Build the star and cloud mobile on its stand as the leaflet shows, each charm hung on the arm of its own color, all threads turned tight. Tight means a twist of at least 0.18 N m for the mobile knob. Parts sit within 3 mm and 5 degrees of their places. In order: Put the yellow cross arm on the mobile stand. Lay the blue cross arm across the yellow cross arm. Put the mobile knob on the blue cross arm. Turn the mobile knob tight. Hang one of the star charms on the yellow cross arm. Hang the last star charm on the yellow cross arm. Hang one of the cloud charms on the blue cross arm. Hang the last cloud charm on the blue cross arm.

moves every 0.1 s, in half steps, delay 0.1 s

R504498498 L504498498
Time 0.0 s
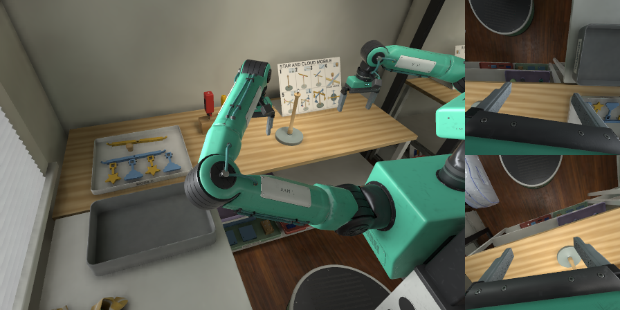C542 R613643482500600500401500484110e705603474 L511643435500600501401500483110e485609348

R504494498 L504494498
R502484499e498486501 L504482498e501484502
R501470497e496470502 L501468497e499468503
R503456496e496460502 L501456497e499456503
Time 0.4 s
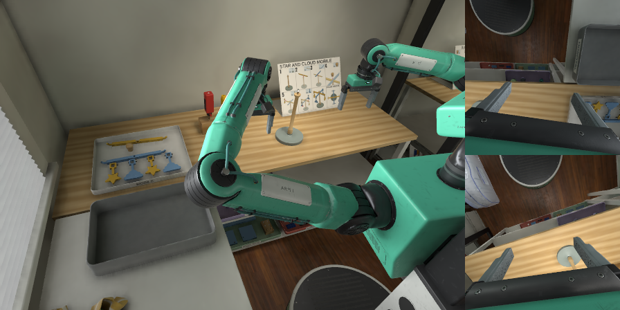C542 R613640482500600500401500484110e705602474 L512640435500600501401501483110e486607348

R503446496e497456499 L503446496e504450503
R504448498e497458499 L504446498e504450503
R504456498e498462501 L504454498e502456504
R502460499e498462501 L502460499e499460503
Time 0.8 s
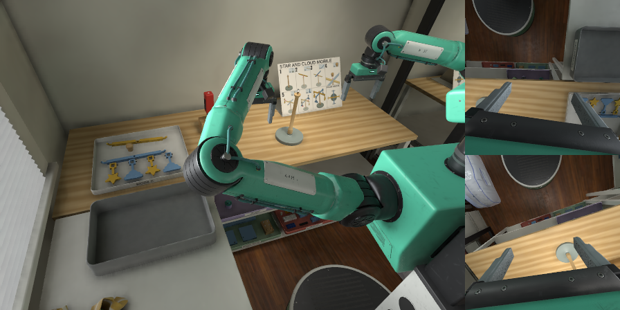C542 R613630482500600500401500484110e705592474 L511629435500600501401500483110e486597348

R502458499e498462501 L502458499e499458503
R504456498e498460501 L504456498e501456502
R504460498e498462501 L504460498e499458503
R504460498e498462501 L503460496e499460503
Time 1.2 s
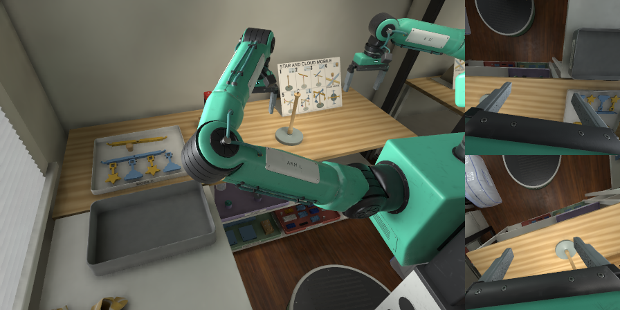C542 R613621482500600500401500484110e705583474 L511621435500600501401501483110e486588348

R504458498e498462501 L501458497e499458503
R503464496e499464503 L504464498e497462504
R503480496e499474503 L504478498e496474505
hold
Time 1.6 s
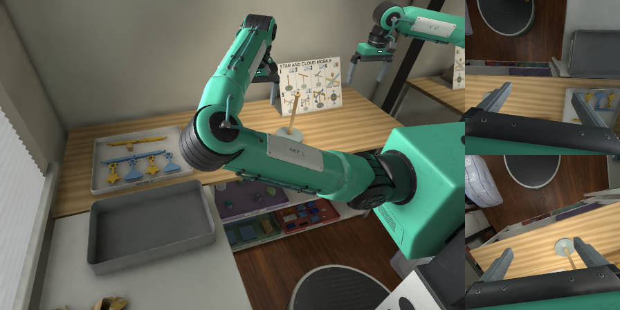C542 R613613482500600500401500484110e705575474 L511613435500600501401501483110e486580348

hold
R502498499 L504498498
hold
hold
B501502499
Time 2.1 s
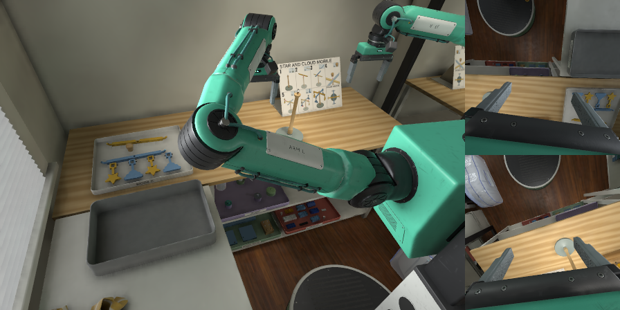C542 R613613482500600500401500484110e705573474 L511613435500600501401501483110e485579348

B504508496
B510517491
B516527486
B521536482
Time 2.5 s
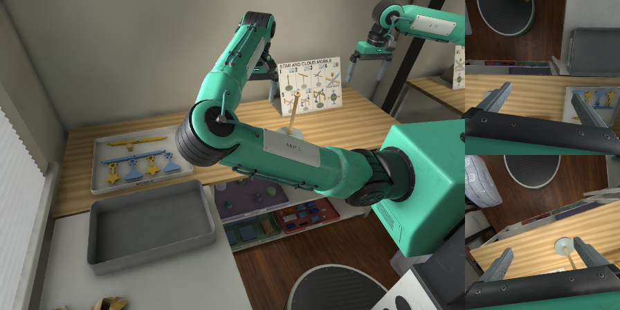C542 R612613483499600500401499485110e703573474 L510612438500600501401500485110e481579351

B524543479
B528549476
B531553473
B533556471
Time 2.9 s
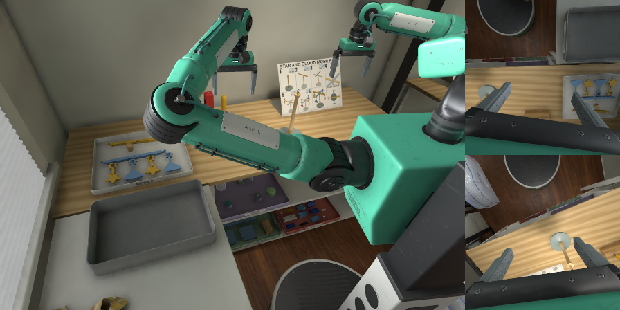C542 R599613492500600500400500491110e690573478 L494613454500600500400501491110e462579369

B533556471
B533556472
B531554473
B529549475
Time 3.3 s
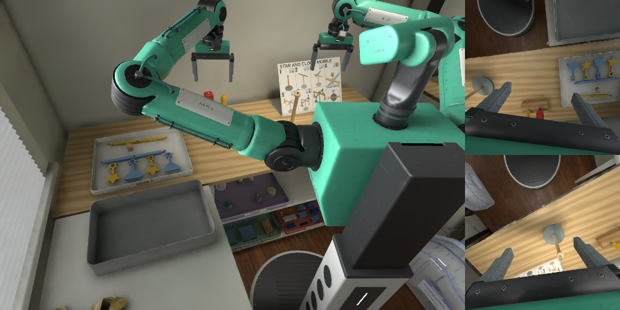C542 R584613506500600500400500500110e674573483 L476613477501600500400501500110e436579395

B526544477
B521538481
B516529486
B511520490
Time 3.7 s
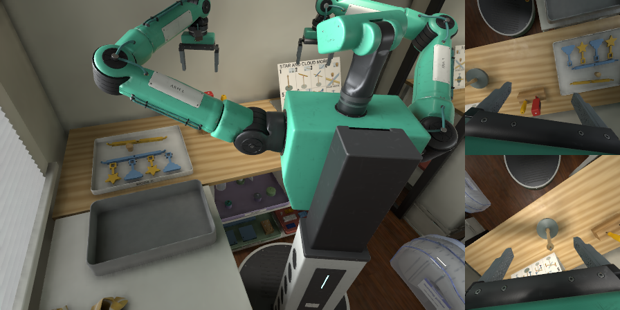C542 R574613518500600500400500507110e662573488 L464613496501600500400501507110e418578417

B506510495
hold
hold
hold
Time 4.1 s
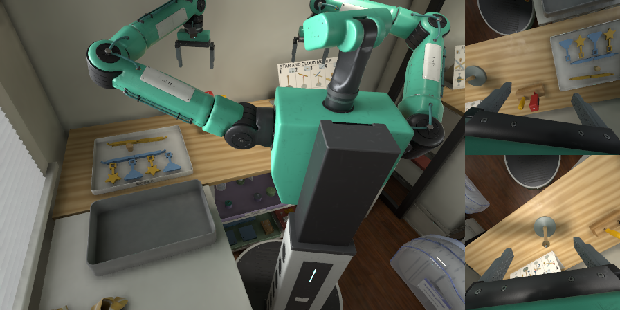C542 R571613521500600500400500509110e658573490 L460613501501600500400501509110e414578423

hold
R497500499 L496502500500500500460
R508498493 L496506500500502500460
R519498485 L491512500500506500460
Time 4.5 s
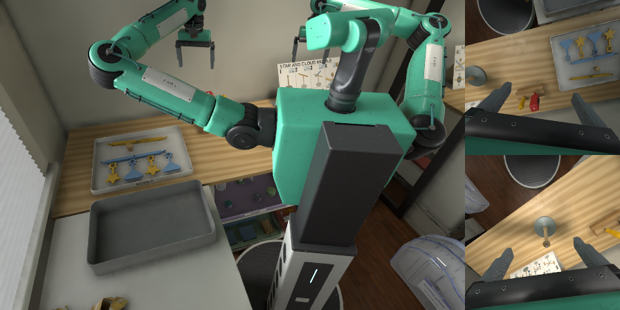C542 R571613521500600500400500509110e658573490 L460613501501600500400500508102e414579423

R528498473 L479526503500512500460
R539496463 L464542509500516500471e486534499
R551496451 L449560515500522500500e485536494
R564498442 L436572517500528500500e485538490
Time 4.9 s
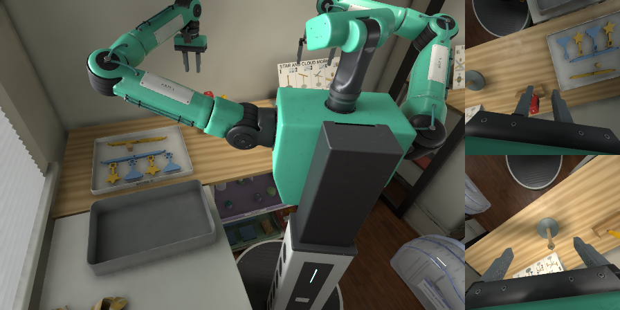C542 R576613516500600500400500509110e664573488 L455619503501600500401501517034e411585423

R570498436 L430578518501530502500e483552494
R572498435 L426582518501530502500e481566499
R572498435 L424586519500532500500e486558499
R571498434 L425584521501532502500e493532495
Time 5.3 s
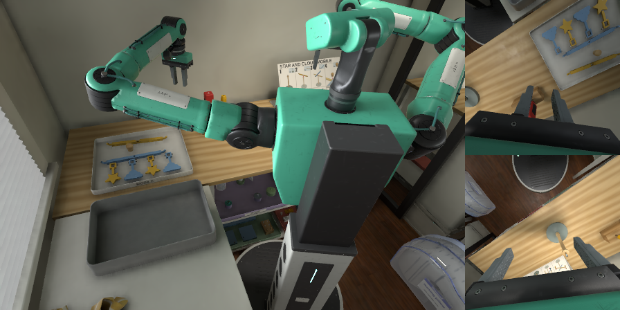C542 R591613503499600501400499509110e680574479 L440637507501600500408501538034e407597421

R573498433 L426584518499532503500e496518502
R574498432 L426584518499532503500
R574498434 L425584521501532502500
R574498434e563518436 L423584522501532502500
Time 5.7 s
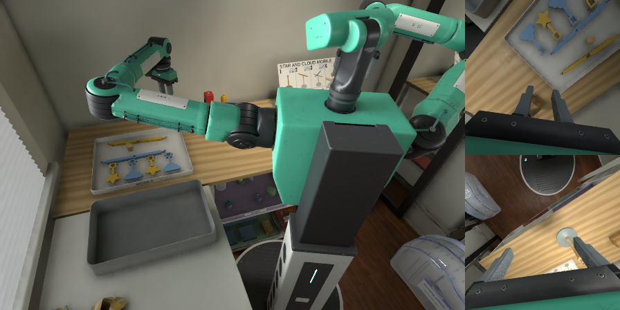C542 R606613488499600501400499509110e695577468 L424656512501600499420501560034e406603421

R573498433e560520431 L424586519501532502500
R571498434e557526430 L424584519501532502500
R573498433 L425584521501532502500
R574498434 L425584521501532502500
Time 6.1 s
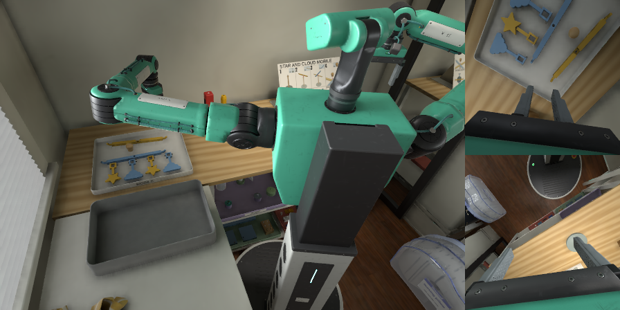C542 R621612474499600500400499509110e709582453 L407675518501600499437501578034e405610425

R572500435499500498500 L425584521501532502500
R567498438 L426586520500532500500
R556498449e532534434 L434586518500530500500
R544498460e523526446 L444582515501526502500
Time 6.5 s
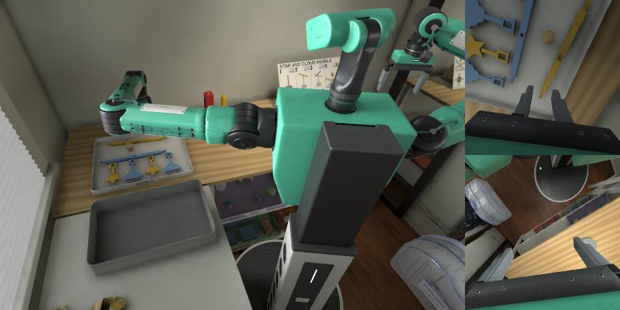C542 R636612461499600501400499509110e720591436 L390694523501600499458501591034e405627432

R530498472 L458568511501522502500
R522500481 L470556507501516502500
R510500490 L483538502501510502500
L493522499501506502500
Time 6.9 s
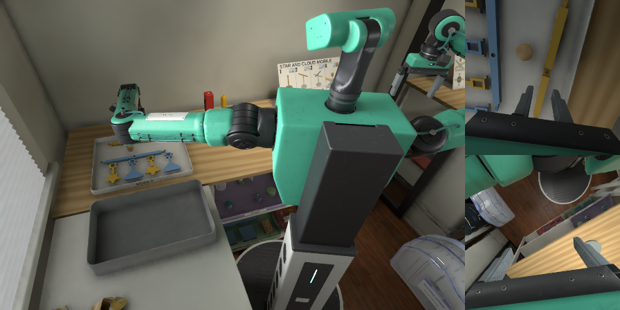C542 R643612455499600500400499508110e724596427 L380710526501600499474501596034e408641439

L499508498
L501500497
hold
hold
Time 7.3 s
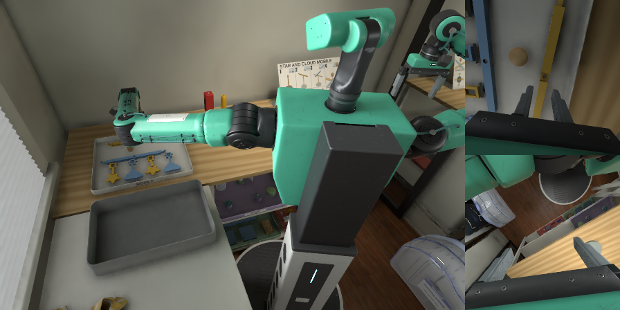C542 R644612454500600500400500508110e724596427 L379714526500600499476501597034e409642439

hold
hold
R504498495 L503494496
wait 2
R503500496 L502496499
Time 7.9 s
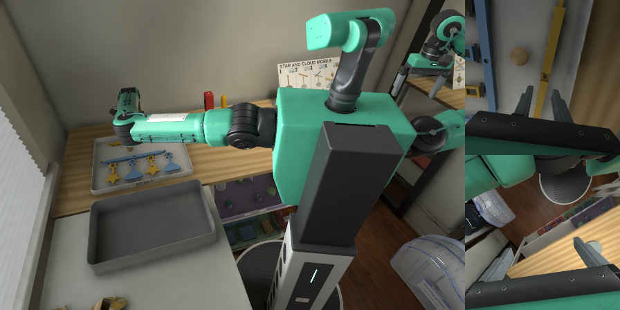C542 R644612454500600500400500508110e724596427 L379713526500600499476501597034e409642439

hold
hold
L506502499503500501500
L512508500
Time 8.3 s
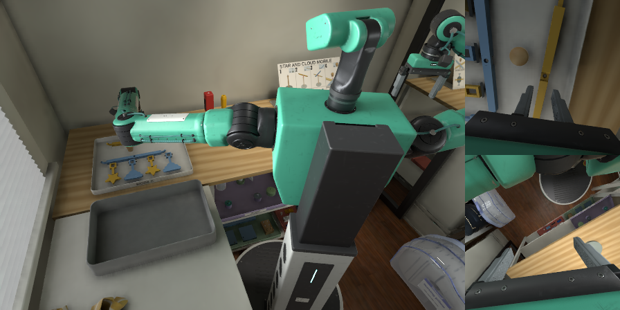C542 R644612454500600500400500508110e724596427 L379713526500600500476500597034e409642439

L515518503503502501500
L515530503504502500500
L511536503
L504534500
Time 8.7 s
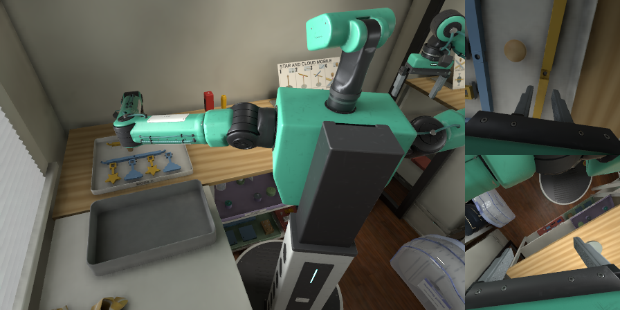C542 R644612454500600500400500508110e724597427 L382719527500600502477498597034e409643439

L504526498
L503516496
L501506497
hold
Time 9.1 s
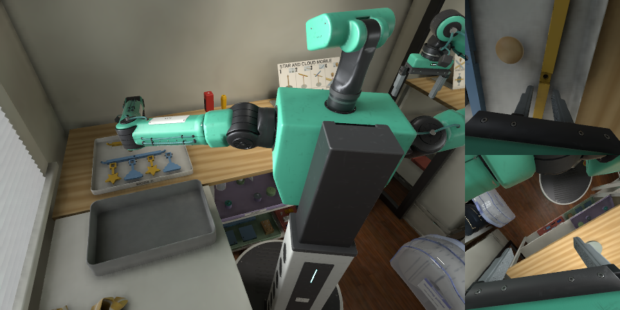C542 R644612454500600500400500508110e724596427 L383724527500600502477498597034e410647439

hold
L501496497500500500467
hold
hold
hold
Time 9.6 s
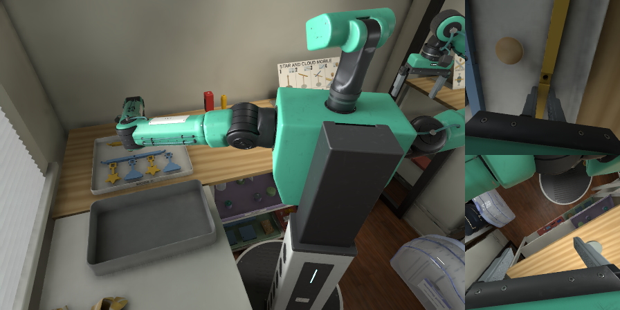C542 R644612454500600500400500508110e724596427 L382724527501600502477498597017e410647439

L502496499
L502486499
L504474498
L508458498
L518442499
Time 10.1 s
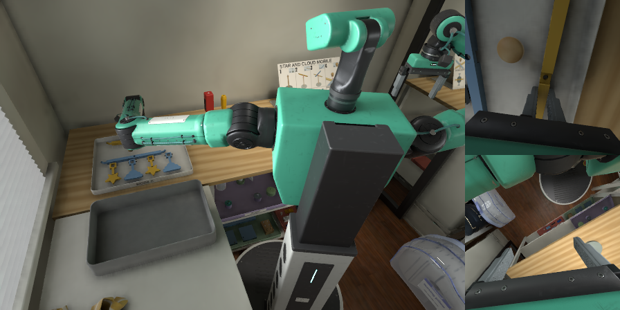C542 R644612454500600500400500508110e724596427 L383722527500600502477498597017e409646439

L540430503
L559424504500498500500
L584428507
L601438509
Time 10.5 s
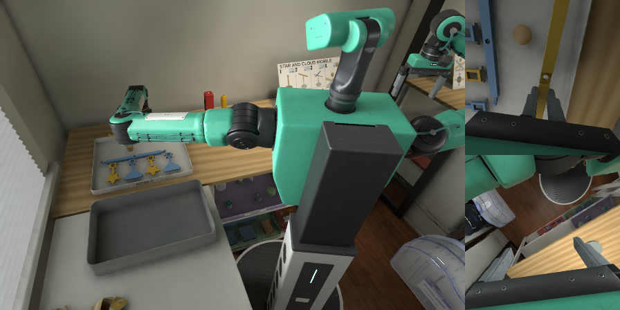C542 R644612454500600500400500508110e724596427 L390708528500600502476498597017e407638436

L611444512
L616446512499498498500
L618448511
L619448510500498500500
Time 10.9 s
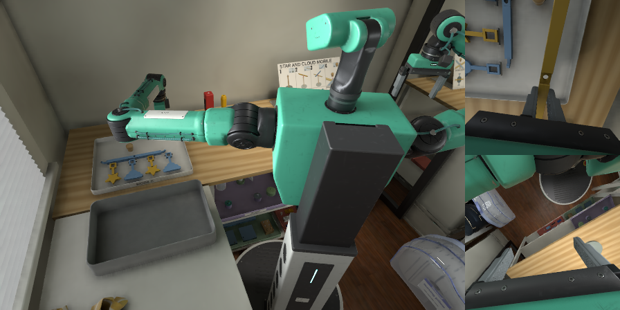C542 R644612454500600500400500508110e724596427 L414696530500600502475498597017e407635436

L620448511
L619448512
L616450512499498498500e526542556
L618450511e529526566
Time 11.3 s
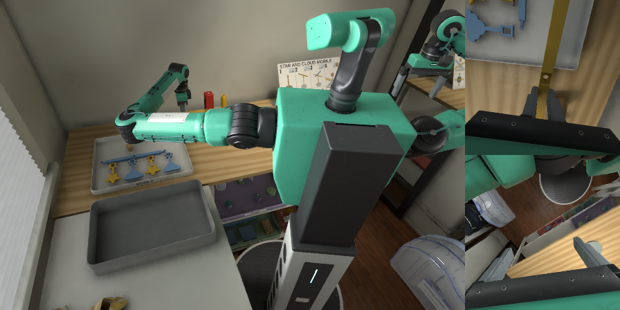C542 R644612454500600500400500508110e724596427 L439685533500600502475498597017e410643444

L618448511500498500500e528502571
L615448510e526482572
L615448510501498497500e530470575
L616448512e533460577
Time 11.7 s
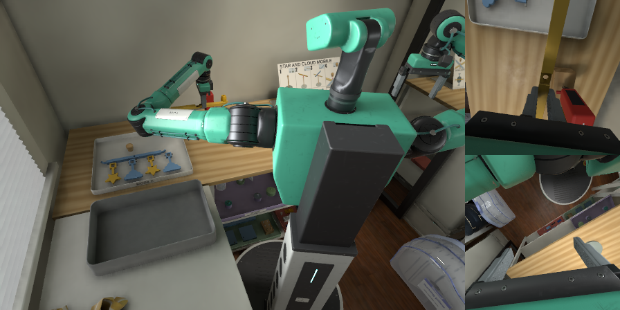C542 R644612454500600500400500508110e724597427 L465674535500600502473498596017e416644459

L616448512e540450581
L615448510500498500500e543444579
L615448510e550440578
L616448512e558438577
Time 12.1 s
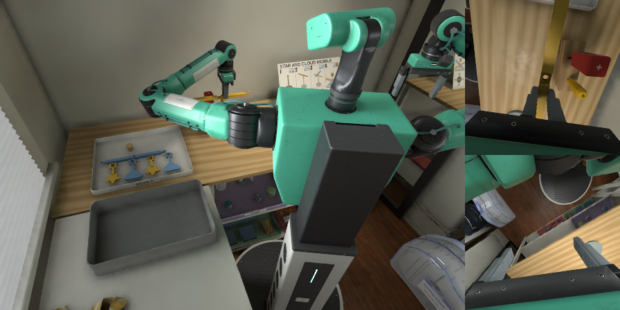C542 R644612454500600500400500508110e724596427 L491663538500600502472498596017e424634476

L616448512501498497500e566434575
L615448510e575442570
L615454510502498499500e579440564
L618462511e589446563
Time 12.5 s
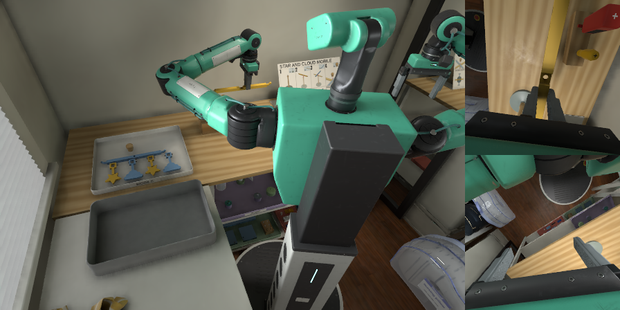C542 R644612454500600500400500508110e724596427 L516652541500600502471499596017e439620493

L618472511e597466561
L619480510500498500500e599482555
L619492510e602490549
L622498510e608492543
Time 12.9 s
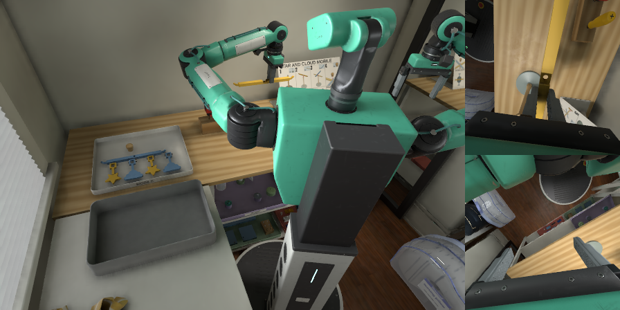C542 R644612454500600500400500508110e724596427 L543646543500600501469499595017e459611506

L619506510502498499500e606496535
L612512509e602502528
L593516508e588508520
L572518506e570506512
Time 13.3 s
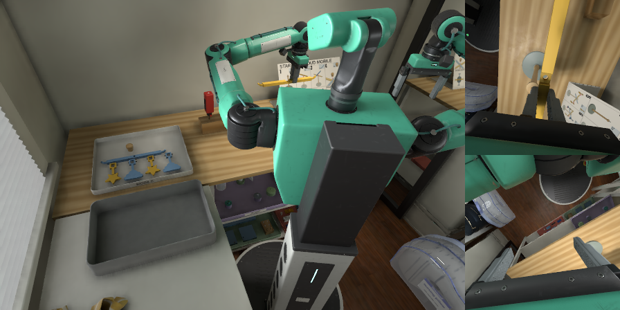C542 R645612454500600500400500508110e724596427 L569647546500600501468499595017e483610514

L546516504
L526510502
L509506500
L501502497
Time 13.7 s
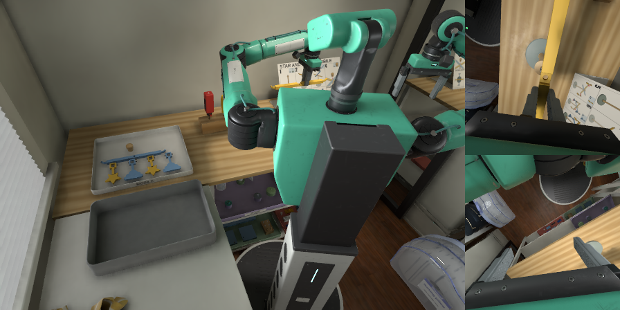C542 R644612454500600500400500508110e724597427 L582650547500600502468498595017e494611516

hold
hold
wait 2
L495498498
L494500497
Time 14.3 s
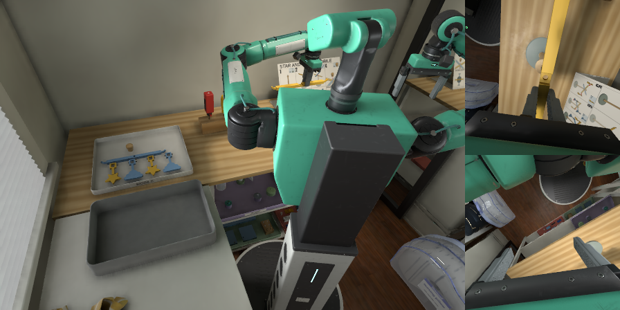C542 R644612454499600500400499508110e724597427 L582651547500600502468498595017e495611516

hold
L496498497
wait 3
L495500496
L496502493
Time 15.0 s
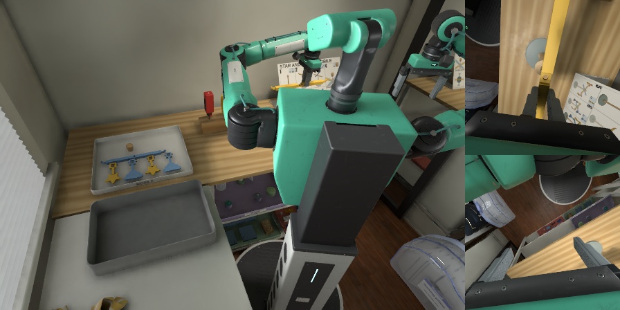C542 R644612454499600500400499508110e724597427 L582651547500600502468498595017e494611516

L495504491499500498500
L495504491
L496506493
L497506495
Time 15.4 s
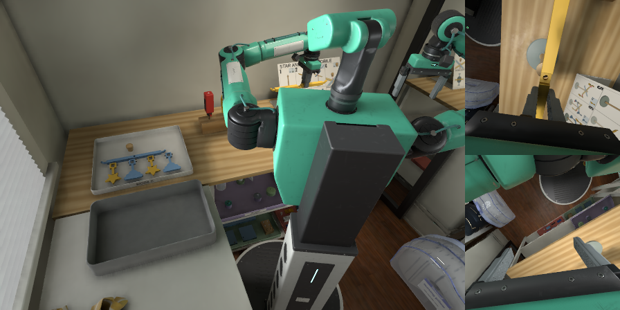C542 R644612454499600500400499508110e724597427 L581652546501600501468499595017e493612516

L497508495
L496508497
L496510497
L496510497
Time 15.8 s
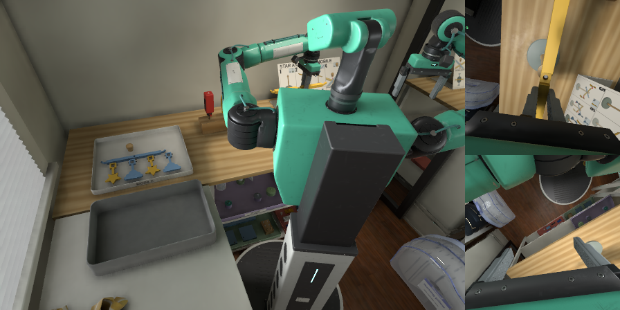C542 R644612454499600500400499508110e724597427 L581654545501600501468499595017e493613516

L497510499
L499510498
L498510496
L498508496
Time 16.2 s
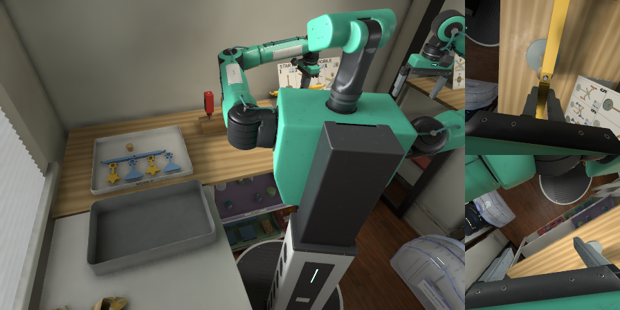C542 R644612454499600500400499508110e724597427 L581657545501600501468499595017e492615516

L496508497
L499508498
L499506498
hold
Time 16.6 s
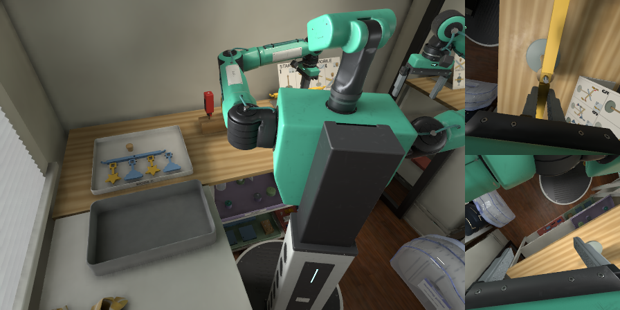C542 R644612454499600500400499508110e724597427 L581659545501600501468499595017e492616516

L496500497
hold
hold
hold
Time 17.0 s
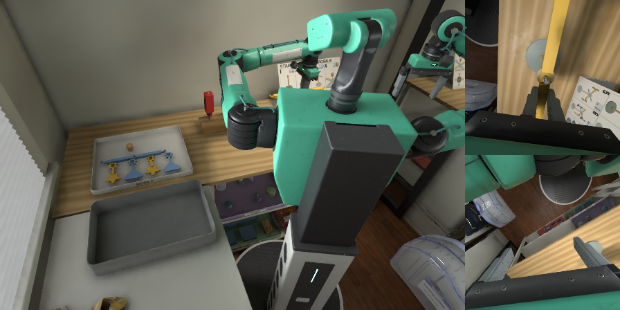C542 R644612454499600500400499508110e724597427 L581660545501600501468499595017e492617516

L499498498500500500516
hold
hold
hold
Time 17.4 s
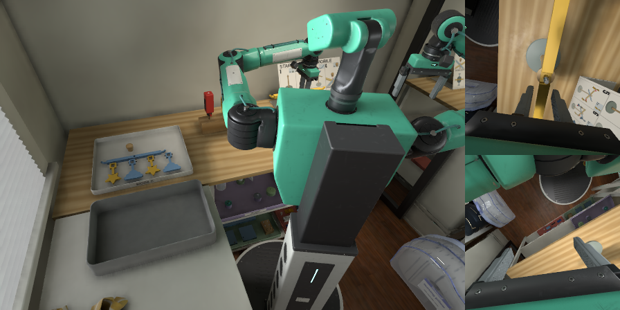C542 R644612454499600500400499508110e724597427 L581660545501600501468499595033e492617516

L496496497
hold
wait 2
L499494498
L497484499
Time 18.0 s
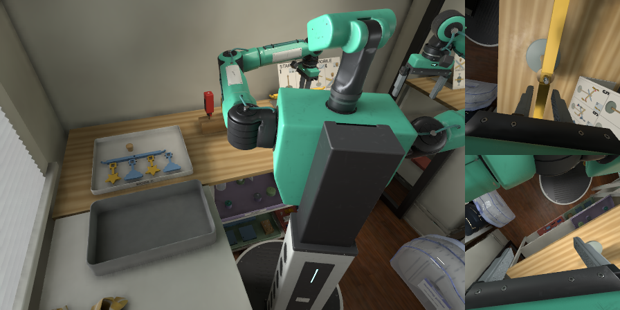C542 R644612454499600500400499508110e724597427 L581660545501600501468499595033e492616516

L492474498
L480466493
L461462487e467478493
L438464484
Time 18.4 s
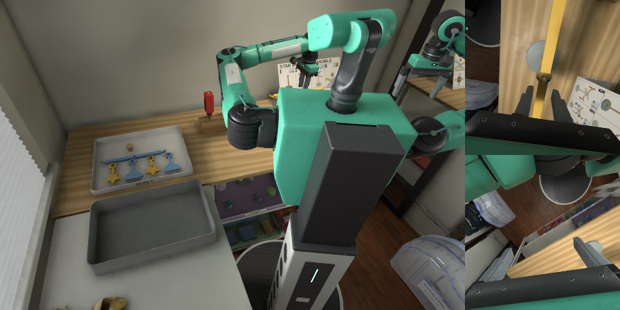C542 R645612454499600500400499508110e724597427 L578654545501600501468499595033e491614516

L416470480
L396482473
L385494470
L378500469e390506458
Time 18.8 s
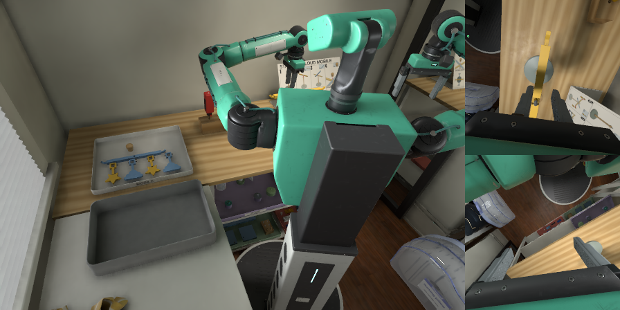C542 R644612454499600500400499508110e724597427 L559649540501600502468499595033e474612512

L378504469
L380510468
L380520468
L381528470
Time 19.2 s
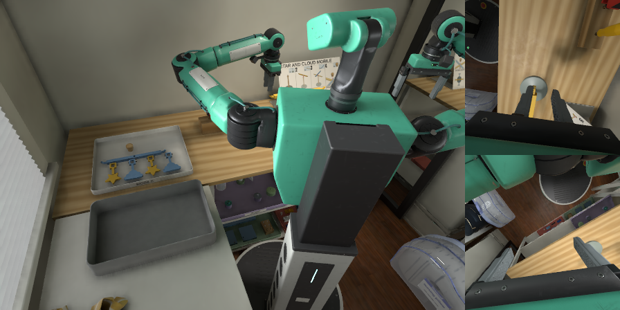C542 R644612454499600500400499509110e724597427 L533651534501600502468498595033e450614501

L382536469e407522421
L384540468e415518416
L387544469e422520413
L387544469e427516405
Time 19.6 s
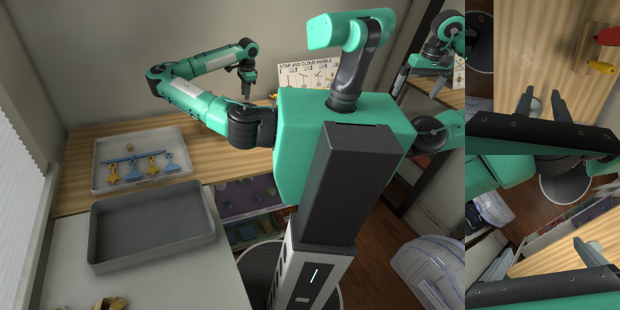C542 R644612454499600500400499508110e724596427 L507659527501600502468499595033e429619483

L387544469
L387542469
L387544469
L388544470
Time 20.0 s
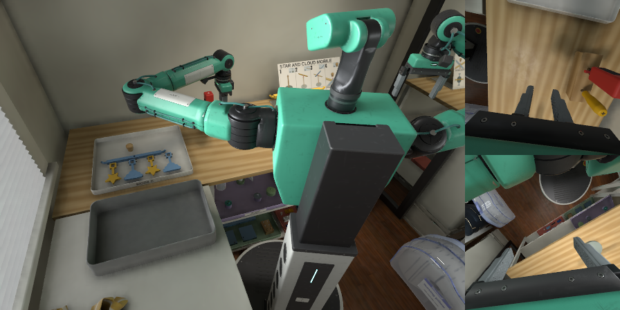C542 R644612454500600500400500508110e724597427 L482669521501600502468499595033e414622461

L388542470
L387542469
L387542469500498500500
L390542469
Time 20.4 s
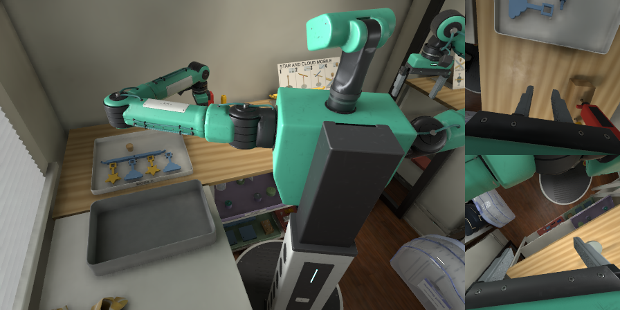C542 R644612454500600500400500508110e724597427 L458679515501600502468499595033e406623438

L387544469
L390542469
L387542469
L390542469e499494453
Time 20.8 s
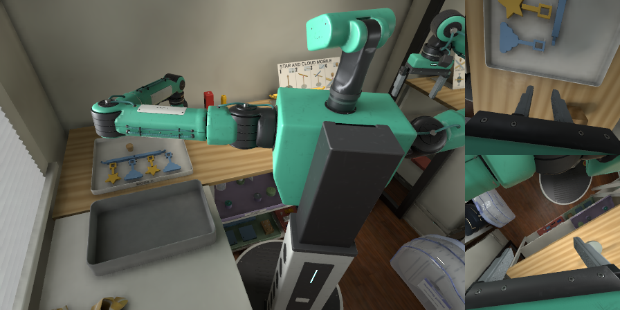C542 R644612454500600500400500508110e724597427 L433689509501600502467499594033e404620421

L389542468e498498460
L390542469
L391544471
L397550470
